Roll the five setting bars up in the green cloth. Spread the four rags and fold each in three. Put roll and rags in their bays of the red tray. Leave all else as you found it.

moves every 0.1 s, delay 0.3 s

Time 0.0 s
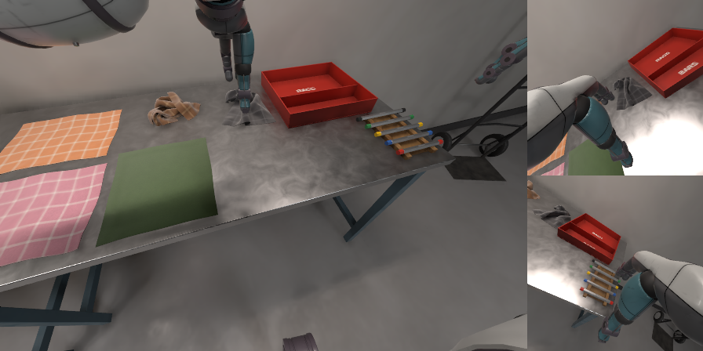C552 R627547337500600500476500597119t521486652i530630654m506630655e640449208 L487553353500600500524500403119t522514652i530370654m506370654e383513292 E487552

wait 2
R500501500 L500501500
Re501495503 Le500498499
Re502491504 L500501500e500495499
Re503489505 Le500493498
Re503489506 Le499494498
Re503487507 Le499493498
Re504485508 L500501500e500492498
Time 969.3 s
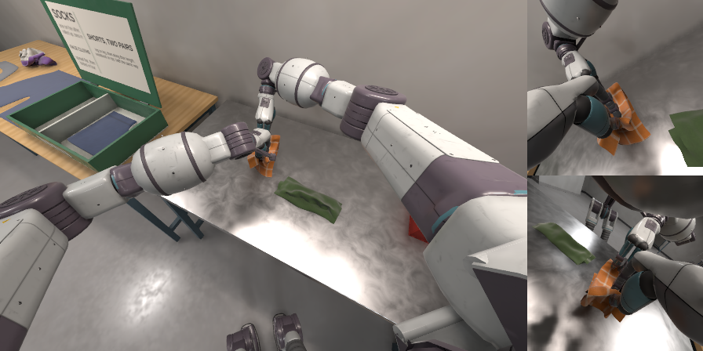C554 R502642403496599487472486405000t522550652i528571654m507569654e566573347 L498642375504599513471514405000t522446650i531431654m506433652e386595288 E486554

hold
hold
hold
hold
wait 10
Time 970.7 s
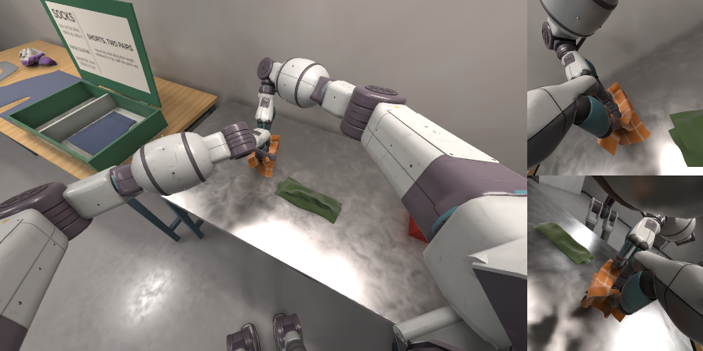C554 R502642403496599487472486405000t522550652i528571654m507569654e566573347 L498642375504599513471514405000t522446650i531431654m506433652e386595288 E486554

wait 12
R500494499500502500500 L499495499500501500500e497493502
R500488498500503500500 L498489498500503500500
R502481496500504500500 L497481497500504500500
R503478495500505500500 L496478496500505500500
R503476494500506500500 L496476495500506500500
R502476494500507500500e523491499 L496476495500507500500
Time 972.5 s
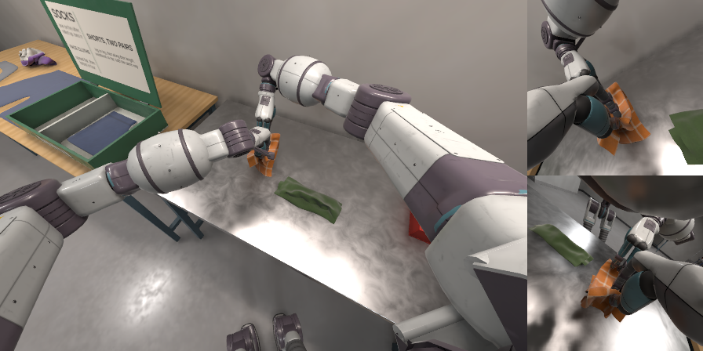C554 R501639402495599487469486406000t522550652i528571654m507569654e568572347 L498639374504599513469514406000t522446650i531431654m506433652e385592288 E486555

R502480494500508500500 L495479496500508500500
R503483494499508501500 L494483496499508500500e488482499
R504487493499509501500 L495487497499509500500e488483498
R504491493500510501500 L494491497500510500500e488485496
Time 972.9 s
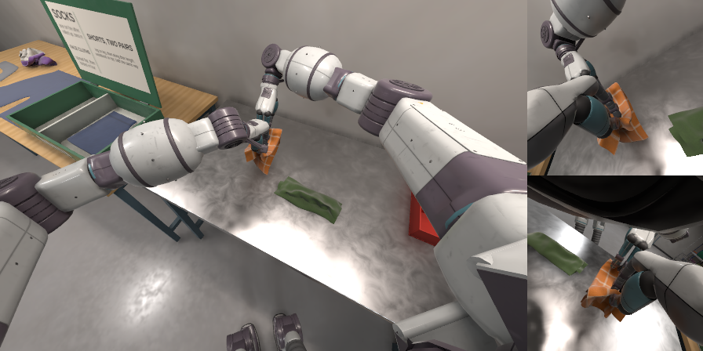C554 R503629400495599488460487409000t522550652i528571654m507569654e577569346 L496629372505599513460514409000t522446650i531431654m506433652e380587288 E486554

R506494492500512500500 L494494496500512499500
R506493491500514500500t504528488 L493493497500514499500
R506493490500516501500 L492494497499515500500
R507495489500517501500 L492495498499517500500
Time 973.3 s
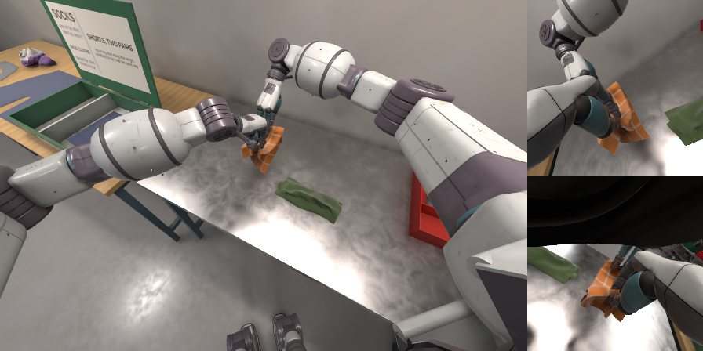C554 R504625397493599489448487415000t521550652i528571654m507569654e587568344 L494624371506599513448514416000t522446650i531431654m505433652e375580287 E486554

R508495489499517501500m500490495 L492496499499517500500
R507495489499518501500e535498484 L492495500499518499500
R506497488500518501500 L493496500499518499500
R506496488500517501500 L493496501500517500500
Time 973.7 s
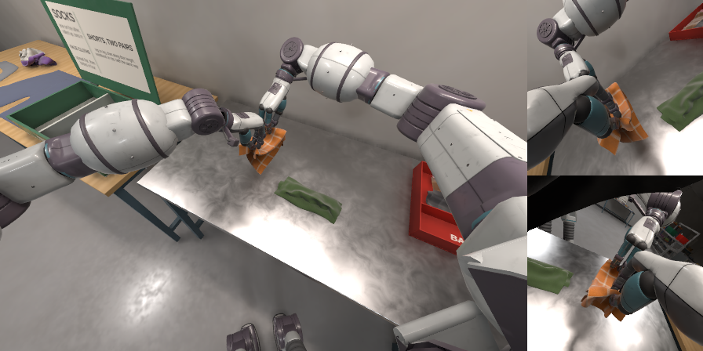C554 R506622393491599490433487427000t521550652i528571654m507569654e600569340 L491622369509599511433514427000t521446650i531431654m505433652e371574286 E486554

R506497488500516501500 L494497501500516500500i498519492e499492502
R505497489500515501500 L494497501499515500500
R504498490500513501500 L495497501499513499500
R503499492500511501500 L497498501499511499500
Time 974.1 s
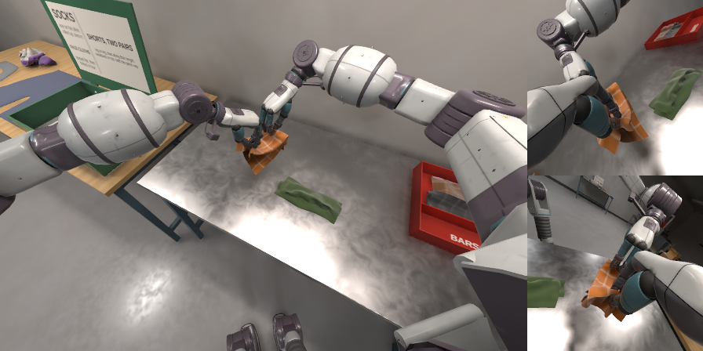C554 R509620388489599493415487449000t521550652i528571654m506569654e614568333 L488620369511599508415514449000t521446650i531431654m505433652e368569285 E486554

R502498494500509501500 L498499501500509500500
R501498495500507501500 L498498501500506500500
L499499501500503500500i500520491
R501501499500501500500
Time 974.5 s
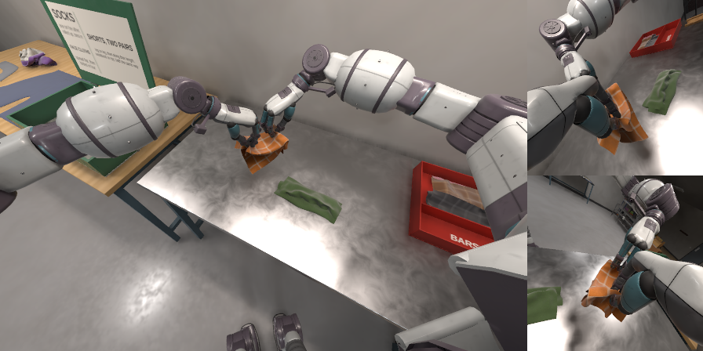C554 R510619385487599495407486465000t520549652i528570654m506569654e623568327 L487619370513599505407514465000t520446650i529431654m505433652e369568286 E486554

hold
R500500500
hold
hold
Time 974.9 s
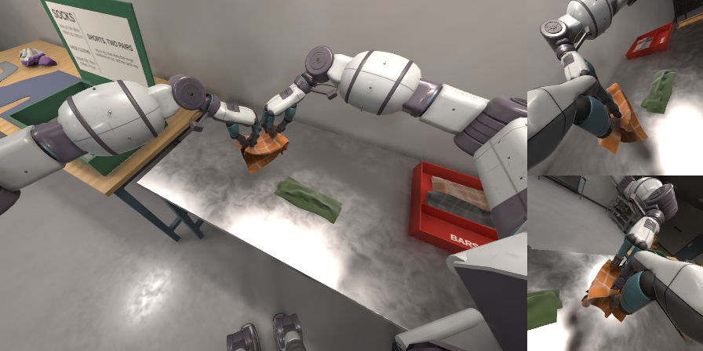C554 R511619384487599496406486469000t520549652i528570654m506570654e626567325 L486619370513599505406514469000t521446650i531431654m505433652e370569287 E486554

hold
hold
hold
R500497500 L500497500
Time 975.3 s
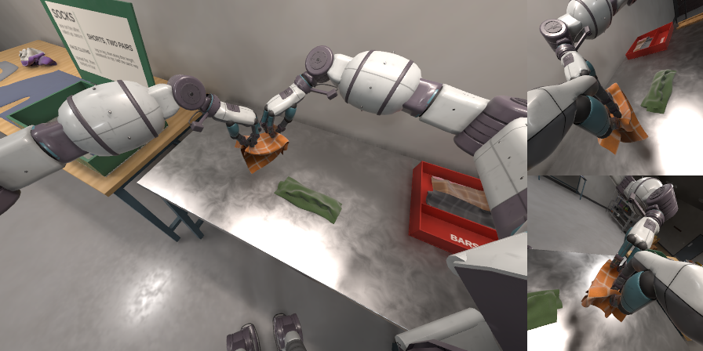C554 R511619384487599496406486469000t520549652i528570654m506570654e626567325 L486619370513599505406514469000t521446650i531432654m505433652e370569287 E486554

R500493500 L500493500
R500489500 L500489500
R500488500e501492502 L500488500
R500489500 L500489500
R500491500 L500491500e499492502
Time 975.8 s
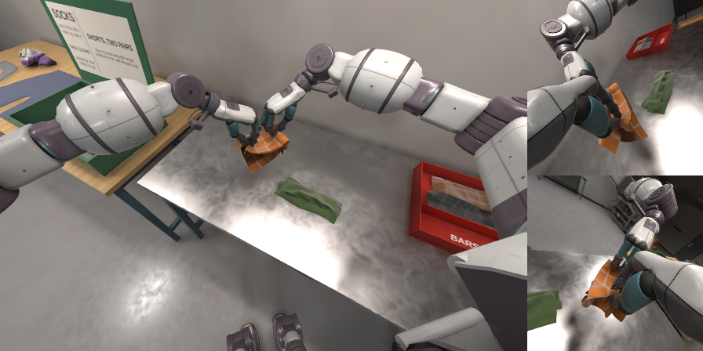C554 R511617384487599496406486469000t520549652i528570654m506570654e626567325 L486617370513599505406514469000t521446650i531432654m505433652e370568287 E486555

hold
hold
hold
hold
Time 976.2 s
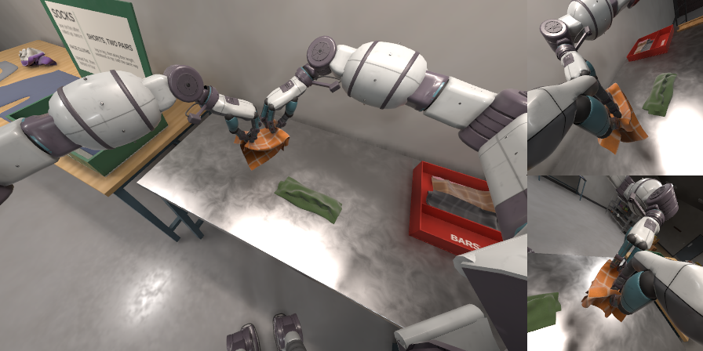C554 R511613383487599496406486469000t520549652i528570654m506570654e627564325 L486612370513599505406514469000t521446650i531432654m505433652e369566287 E486554

R500499501
hold
hold
B499498494
B497494484
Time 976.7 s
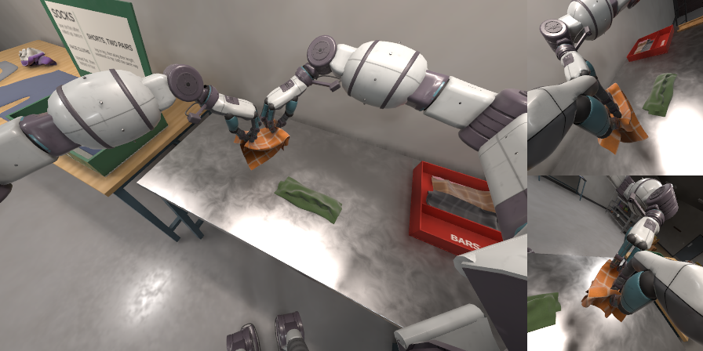C554 R511613383487599496406486469000t520549652i528570654m506570654e627564326 L486612370513599505406514469000t521446650i531432654m505433652e369565287 E486554

B495490471
B492486460
B490482449
B488479440
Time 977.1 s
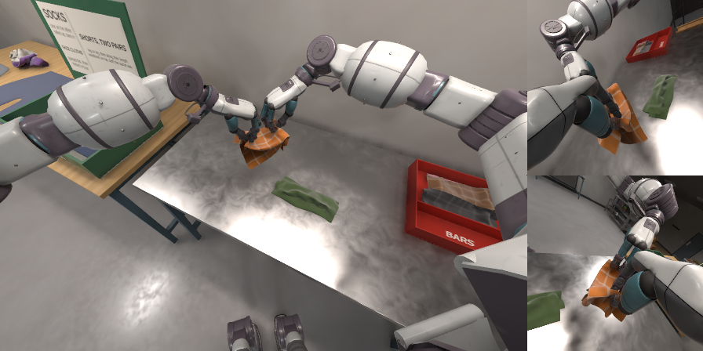C554 R511612383487599496406486469000t520549652i528570654m506570654e628564326 L487613370514599505406515469000t521446650i531432654m505433652e370565287 E486554

B487477432
B485475426
Li498519492 B484474422
L501499499 B484473419
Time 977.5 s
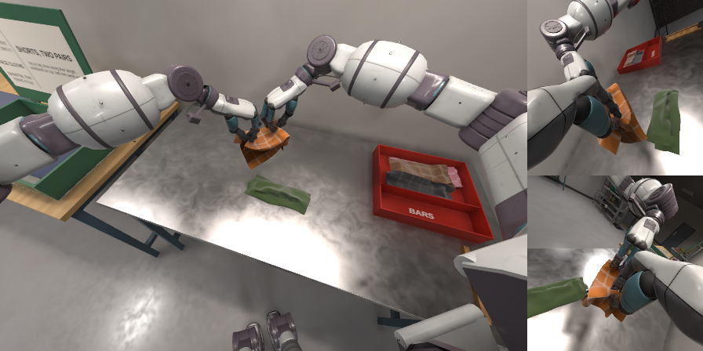C554 R511612383487599496406486469000t520549652i528570654m506570654e622564329 L486613370513599505406514469000t521446650i531432654m505433652e366565284 E486555

B484473419
Lt504476489 B484473420
B484474423
L499499499500500500500 B485476428
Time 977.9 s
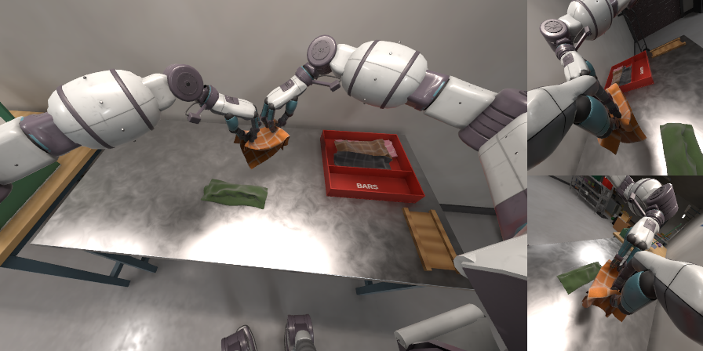C554 R511612383487599496406486469000t520549652i528570654m506570654e621564329 L486613370513599505406514469000t521446650i530432654m505433652e365565283 E486555

B487478435
B489480443
B491484452
B493488463
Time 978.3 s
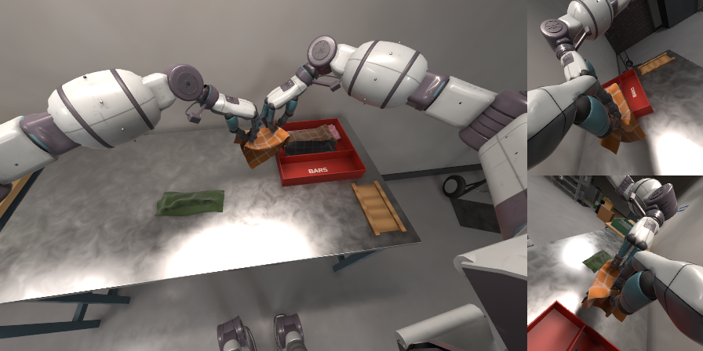C554 R511612383486599496406486469000t519549652i528570654m506570654e622564328 L486612370513599504406514469000t521446650i530432654m505433652e366565284 E486555

B496491475
B498495487
hold
hold
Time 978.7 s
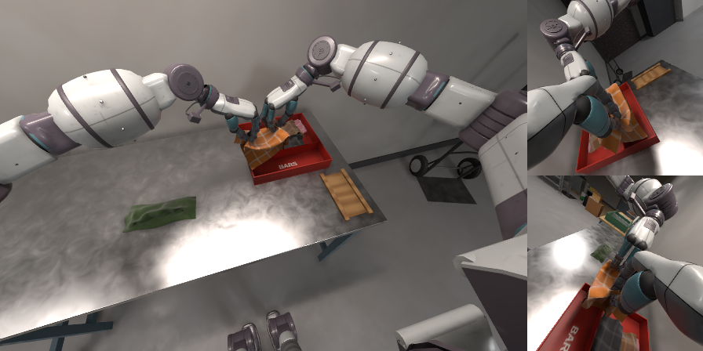C554 R511612383486599496406485469000t519549652i528570654m506570654e624564327 L486612370513599504406513469000t521446650i530432654m505433652e367565286 E486555

hold
hold
hold
L501500500
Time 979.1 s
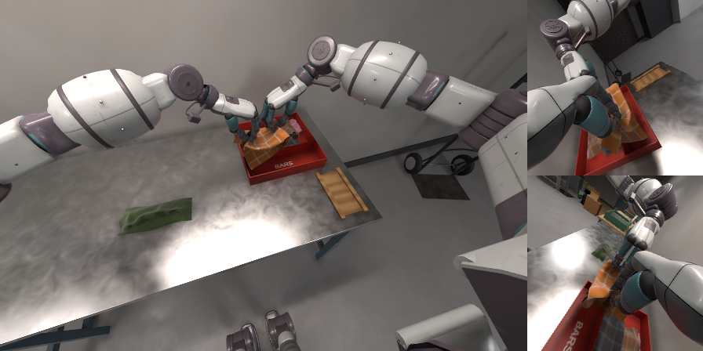C554 R511612383486599496406486469000t519549652i528570654m506570654e627564325 L486612370513599505406514469000t521446650i530432654m505433652e369565288 E486554

hold
hold
hold
hold
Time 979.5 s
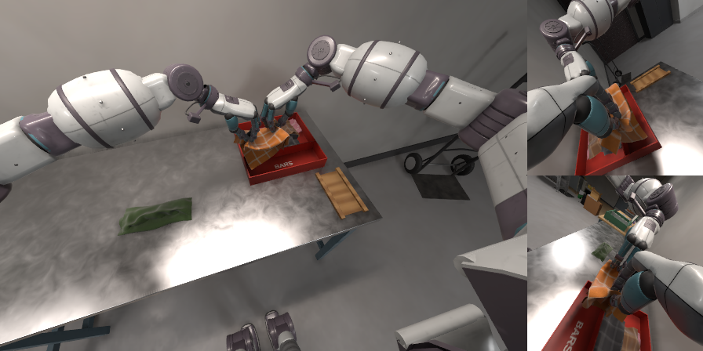C554 R511612384487599496406486469000t519549652i528570654m506570654e626564326 L486612370513599505406514469000t521446650i530432654m505433652e369565287 E486554

R501502506 L501502506
R501504513 L501504513
R501506521500501500500 L502506521500501500500
R501507526 L501507528
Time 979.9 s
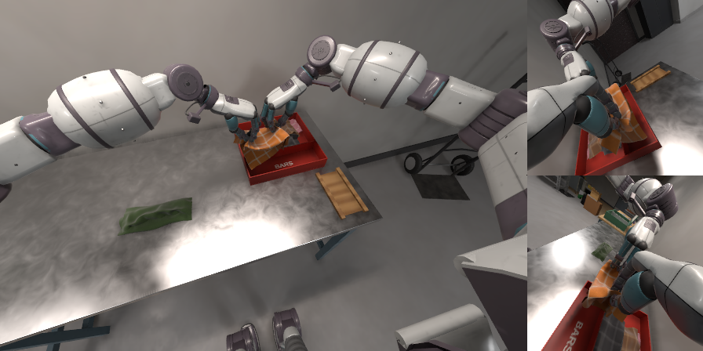C554 R511612384487599496406486469000t519549652i528570654m506570654e627564326 L486612370513599505406514469000t521446650i530432654m505433652e369565287 E486555

R503509530500502500500 L502509532500502500500
R503510532e483502511 L502510534e522504517
R504511534500502500500e481501512 L503511534500501500500e523503518
R503511533 L503510535501501500500
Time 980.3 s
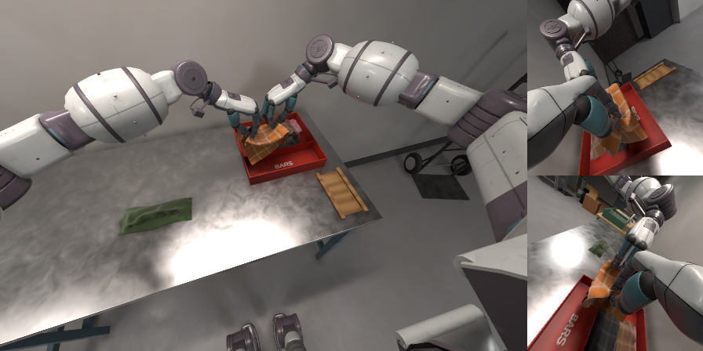C554 R512615393486599496406486470000t519549652i528570654m506570654e623566328 L487615379513599504406514470000t521446650i530432654m505433652e374567291 E486554

R504513531501502499500 L504513532501501500500
R504512528 L505513529501501500500
R505511522 L505512522
R505512515 L505512516
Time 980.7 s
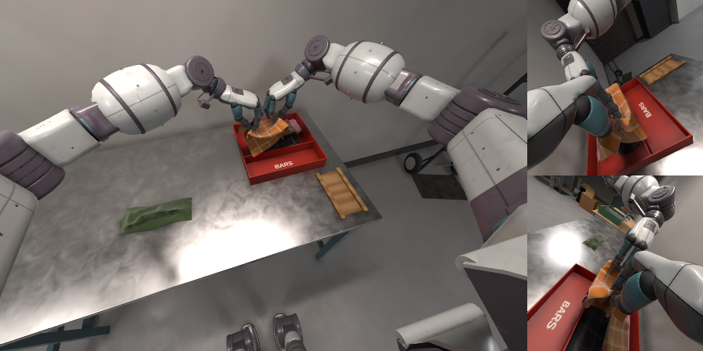C554 R513620407486599495405485472000t519549652i528570654m506570654e614567333 L488620394514599504405514472000t521446650i530432654m505433652e384569299 E486554

R505513509 L505513510
R506514505 L505514506
R506515503500501500500 L506516503e508504503
R505516503 L505517503e507504502
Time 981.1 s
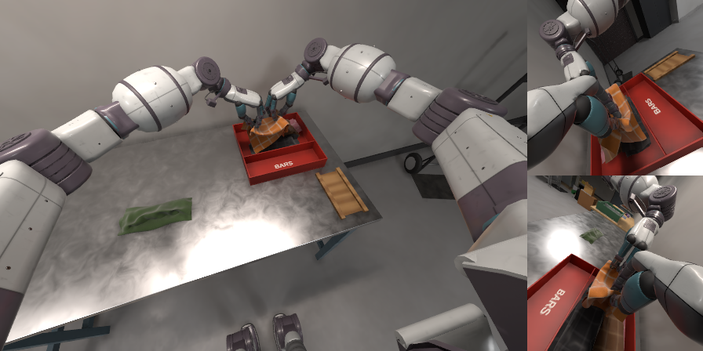C554 R515625415486599496405486473000t519549652i528570654m506570654e608569336 L490625402514599504405514473000t521446650i530432654m505433652e393573304 E486554

R504517503 L504518503e507507502
R504517502 L505520502
R505516502 L506518502
R506514504e498502500 L506515503
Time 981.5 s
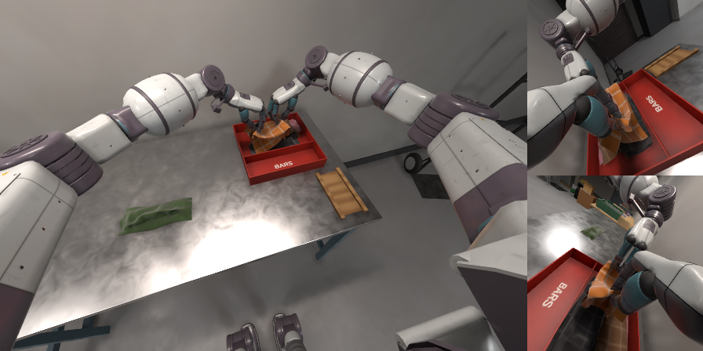C554 R517631417486599496405486474000t519549652i528570654m506570654e607572336 L492631404514599504405514473000t521446650i530432654m505433652e396575305 E486554

R508514504 L507516503
R509513504 L509517504
R510514505 L510517505
R511513505 L511517505
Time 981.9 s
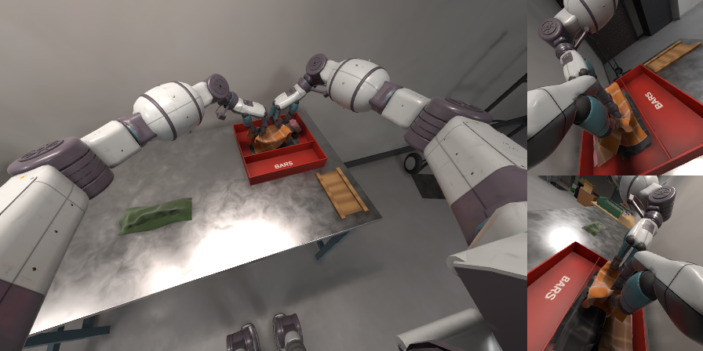C554 R519638418486599496405486474000t519549652i528570654m506570654e606574336 L494639405514599504405514473000t521446650i530432654m505433652e400579306 E486554

R511512505 L511516505
R510510504 L511513505
R508508504 L508510504
R505506503 L506507503
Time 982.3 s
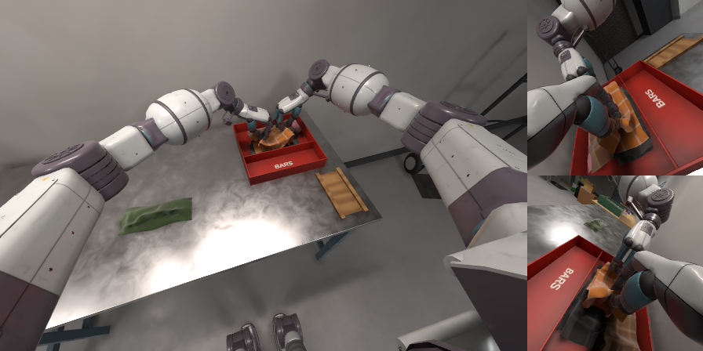C554 R524643420486599496405486474000t519549652i528570654m506570654e604576335 L498646407514599504405514473000t521446650i530432654m505433652e406583307 E486554

L503504501500500500500
hold
hold
hold
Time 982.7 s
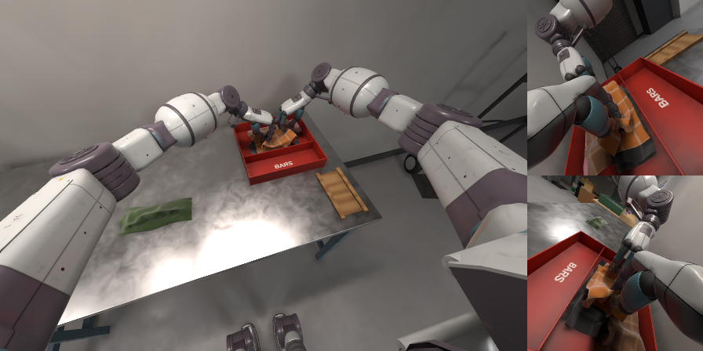C554 R527646421486599496405486474000t519549652i528570654m506570654e603578335 L501650409513599504405514473000t521446650i530432654m505433652e411585308 E486554

hold
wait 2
R499502499 L498500500e498496501
R498504499 L497500499
R496507498 L495500499
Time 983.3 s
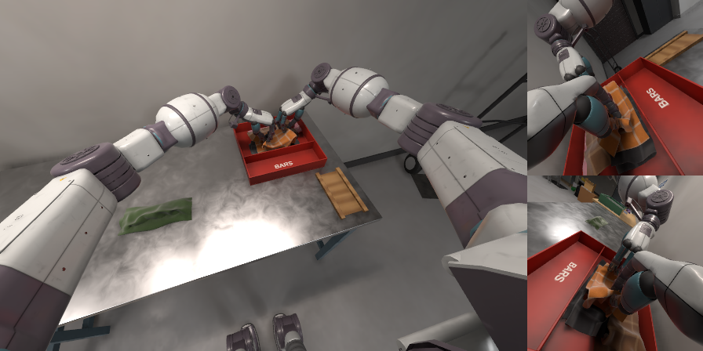C554 R527647422487599496404486474000t519549652i528570654m506570654e603578335 L502650409513599504405514473000t521446650i530432654m505433652e411585308 E486554

R495509498 L494501498
R494511498 L493501498
R493512498 L493501497
R493513497 L493501497
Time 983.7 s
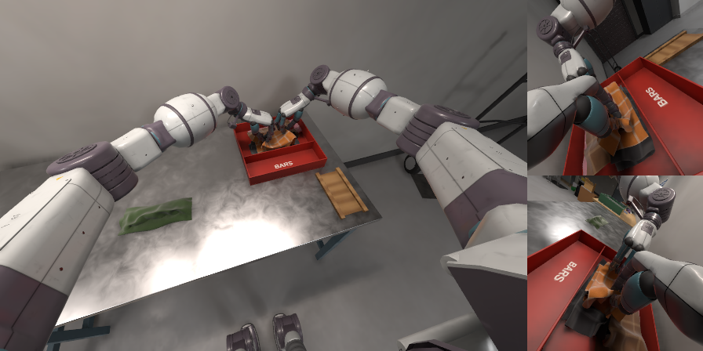C554 R526648421486599496404486474000t519549652i528570654m506570654e603578335 L501651409513599504405514473000t521446650i530432654m505433652e410584308 E486554

R493513497e496503501 L494501498
R493512497 L495502498
R494511498 L495503498
R496511498 L496504499
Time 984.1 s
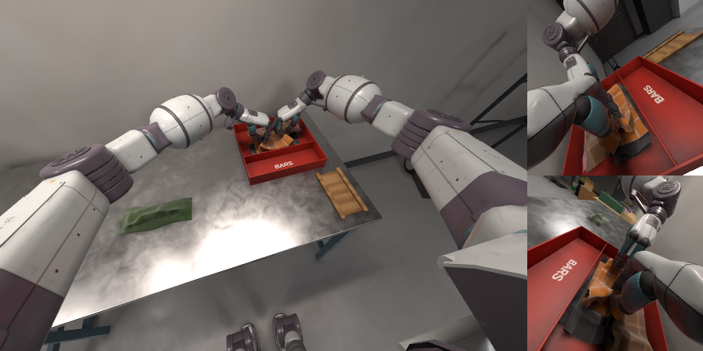C554 R523654420487599496404486474000t519549652i528570654m506570654e601581335 L497651407514599504405514473000t521446650i530432654m505433652e408585307 E486554

R497508499 L498505499
R500506500 L500507500
R503505500 L502509500
R505505501 L504510500
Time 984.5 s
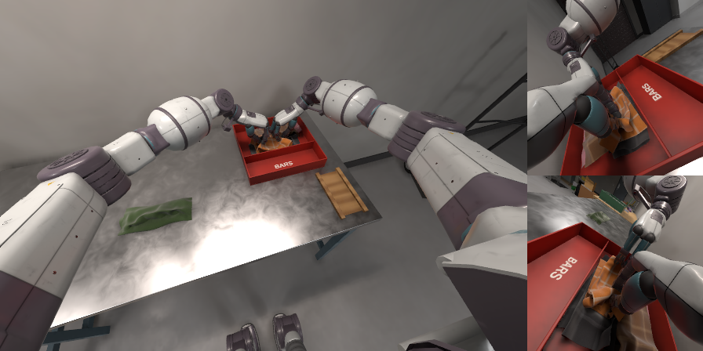C554 R520659419487599496404486474000t519549652i528570654m506570654e599583335 L496652407514599504405514473000t521446650i530432654m505433652e406586306 E486554

R506504501 L505512500
R507503502 L506512501
R508503502 L506512501
R506502502 L505509501
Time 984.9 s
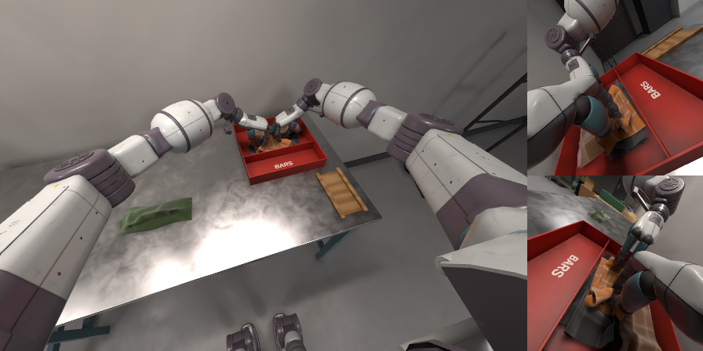C554 R521660419486599496404486474000t519549652i528570654m506570654e599584335 L497656407514599504405514473000t521446650i530432654m505433652e408588306 E486554

R505502501 L504507501
L502504501
hold
hold
